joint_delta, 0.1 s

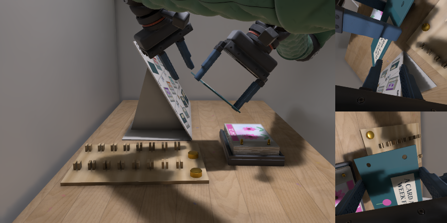R joints 28 29 -61 118 6 -83 149, 663 -9 964, 62 8 -78, 77 10 63, 99. L joints 50 20 -59 84 84 -93 -10, 745 -49 1006, -39 -39 -83, 79 33 -52, 33. Torso joints 915. Base. Camera 732 635 1092, 6 -96 -26, -100 -6 -1

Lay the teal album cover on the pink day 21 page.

R496496516496576450495486 L495515476533435523580500 B500500500
